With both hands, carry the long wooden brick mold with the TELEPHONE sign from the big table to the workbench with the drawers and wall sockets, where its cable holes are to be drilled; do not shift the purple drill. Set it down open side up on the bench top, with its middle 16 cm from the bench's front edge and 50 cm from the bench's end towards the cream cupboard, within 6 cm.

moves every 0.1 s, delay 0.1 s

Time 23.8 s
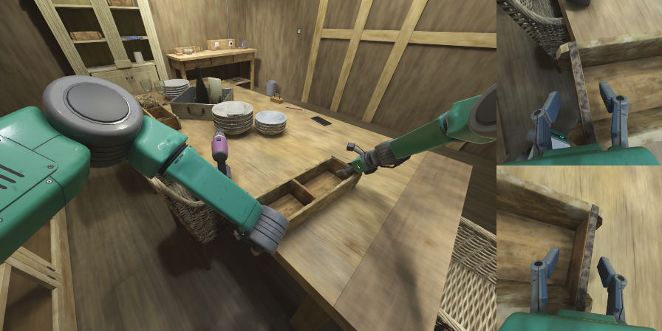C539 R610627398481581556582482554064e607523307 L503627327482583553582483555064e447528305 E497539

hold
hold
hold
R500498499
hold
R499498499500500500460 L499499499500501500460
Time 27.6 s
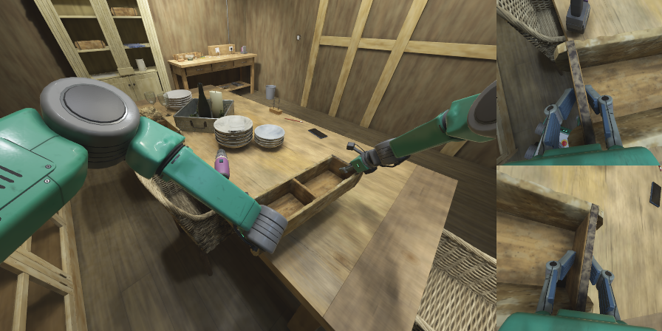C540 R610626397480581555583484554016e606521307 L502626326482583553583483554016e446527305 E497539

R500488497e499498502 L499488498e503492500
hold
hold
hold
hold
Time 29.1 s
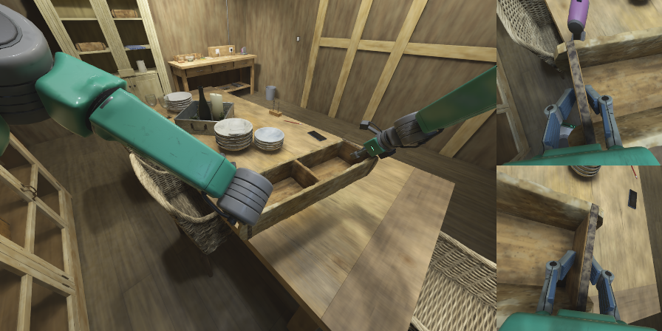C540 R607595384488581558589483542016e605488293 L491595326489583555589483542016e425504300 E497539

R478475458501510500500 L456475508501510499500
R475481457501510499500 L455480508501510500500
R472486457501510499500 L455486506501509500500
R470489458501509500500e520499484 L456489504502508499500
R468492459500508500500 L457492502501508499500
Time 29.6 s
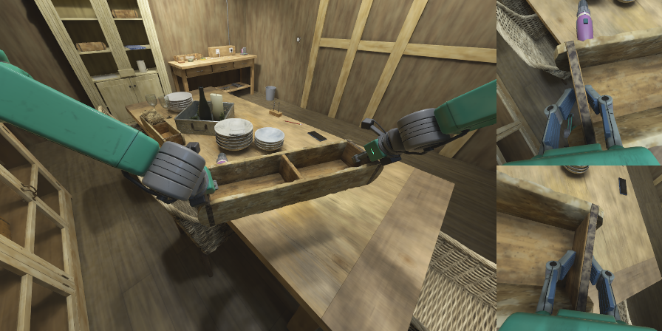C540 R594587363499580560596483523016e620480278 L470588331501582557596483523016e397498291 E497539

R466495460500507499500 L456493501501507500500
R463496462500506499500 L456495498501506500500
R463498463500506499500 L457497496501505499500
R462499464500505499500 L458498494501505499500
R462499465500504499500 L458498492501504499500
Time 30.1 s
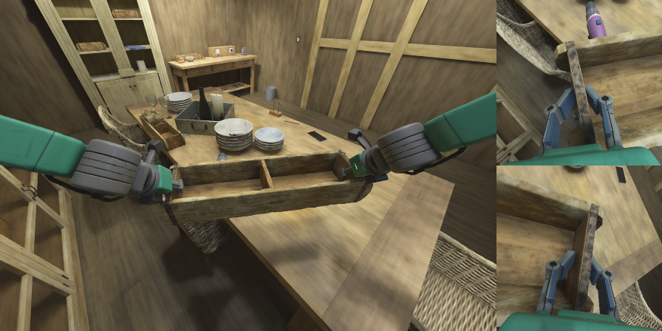C539 R574587343508580560598484508015e618480279 L446587330509582556598483508016e374500276 E497539

R464499469500503499500 L462498490501502499500
R469500473500502499500 L467498490501501499500
R476500478500501499500 L474498491501501500500e481506477
R483500483 L481497493e486504482
R492498490 L491496495501499499500e494503491
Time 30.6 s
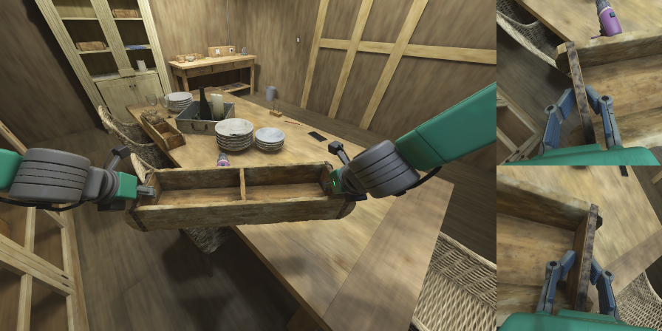C539 R562588334511580559599484504015e608479285 L434588327511582556599484504016e361504262 E497539

R499498494 L498496497
hold
R503498497
R502497497
B499499495
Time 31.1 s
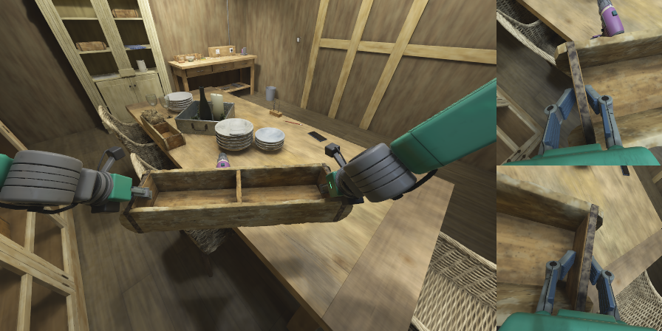C539 R561588333510580559599484504015e607479286 L433589327512582556599483504016e360504261 E497539

B498498486
B496496475
B494494465
B493493455
B491492447
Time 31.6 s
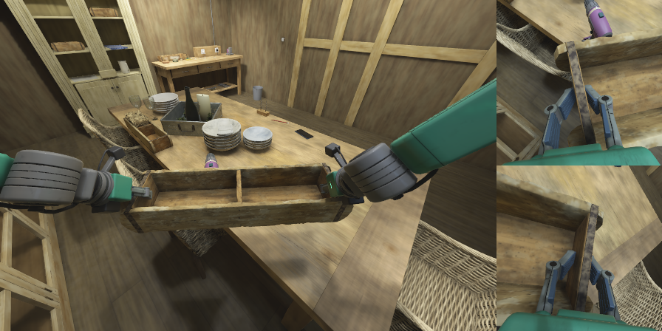C539 R562588333511580559599484504015e609479285 L433589327512582556598483504016e362504261 E497539

B490490439
B489489432
B488489427
B486489422
B486488419
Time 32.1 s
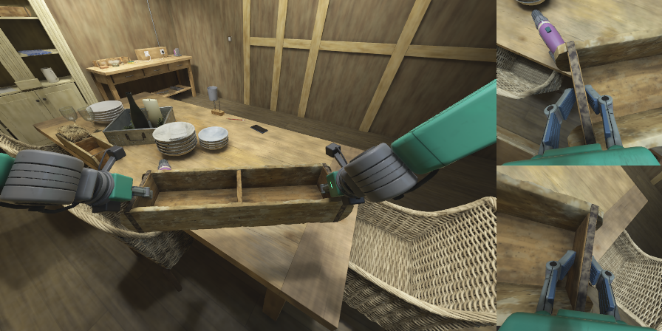C540 R562589333510580559599484504015e608479285 L433589327512582556599483504016e361504261 E497539

B486488418
B486487418
B486488418
B487488421
B487489424
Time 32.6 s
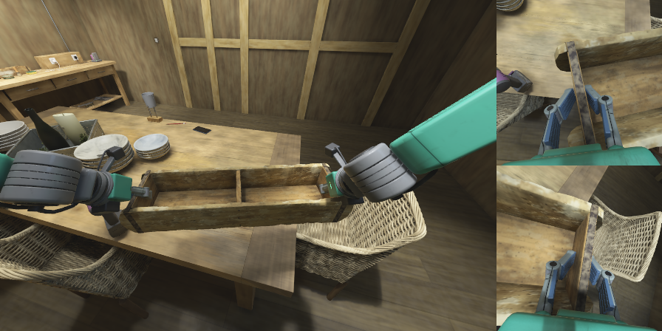C540 R561589333510580559599484504015e607479285 L433589327511582556599483504016e360504261 E497539

B488489430
B490490436
B491491444
B492493452
B493494461
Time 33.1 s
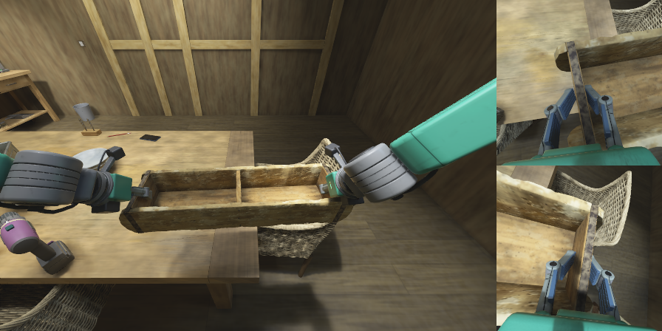C539 R561589333510580559599485504016e605479287 L432588327511582556599484504016e358504259 E497539

B495496471
B497497481
hold
B502499495
B504500490
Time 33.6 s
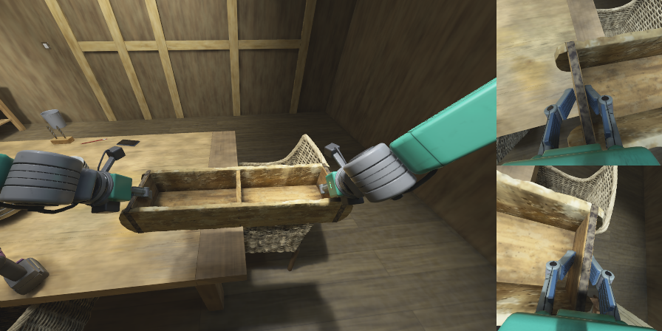C539 R561589333510580559599484504016e607479286 L432588327511582556599484504016e360504261 E497539

B508499481
B511498472
B514497464
B517497456
B520497448
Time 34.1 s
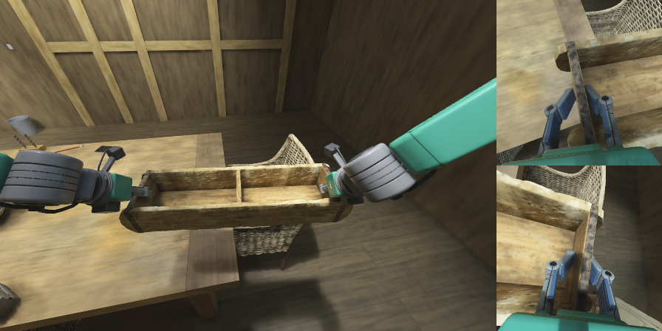C539 R562588333511580559599484504016e608479286 L433589327512582556598483504016e361504262 E497539

B523496442
B525496436
B527496431
B528495426
B530494421
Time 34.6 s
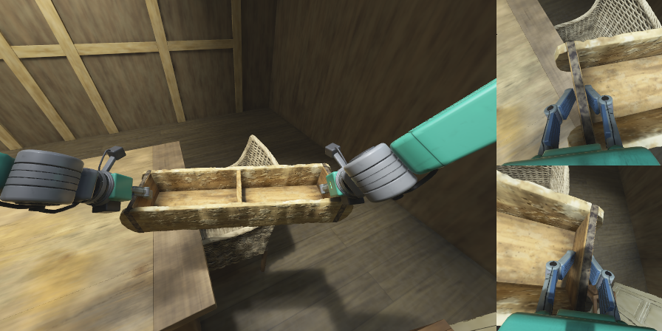C539 R562588333510580559599484504016e608479286 L433589327512582556598483504016e361504261 E497539

B531494419
B532494417
B533493415
B533493415
B532494416
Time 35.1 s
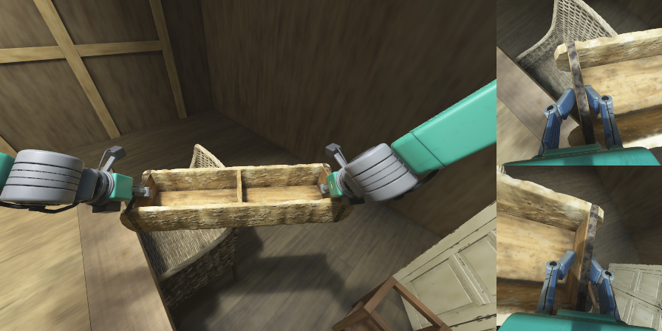C540 R562589333510580559599484504016e606479287 L433589327512582556598483504016e360504255 E497539

B531494417
B531494419
B530494423
B528495427
B526495432
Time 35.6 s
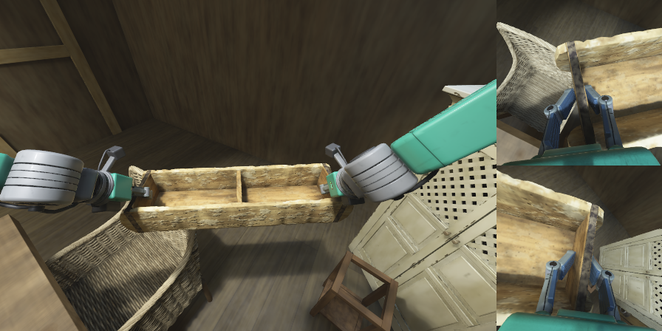C540 R562589333510580559599484504016e608479285 L433589327512582556599483504016e361504261 E497539

B524496438
B521496444
B518497451
B516497458
B513498466
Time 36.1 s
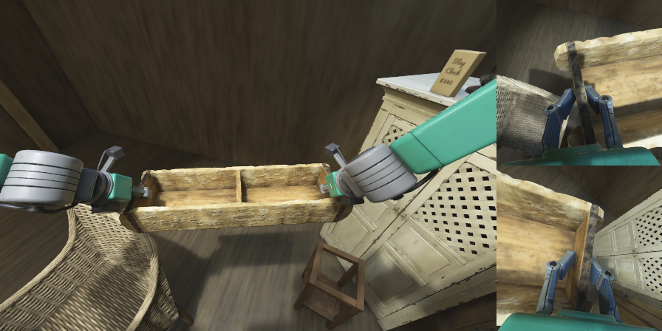C540 R561589333510580559599484504016e607479285 L433589327511582556599483504016e360504261 E497539

B510499474
B507500483
B503500492
hold
hold
